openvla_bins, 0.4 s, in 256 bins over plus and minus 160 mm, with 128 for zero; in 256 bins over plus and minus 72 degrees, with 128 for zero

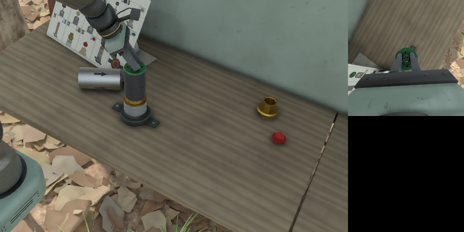R -112 -156 1199, 45 62 64, 1 71 -70, 21. Base. Camera 967, 6 -70 -71

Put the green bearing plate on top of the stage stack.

127 131 131 128 128 128 0 128 128 128
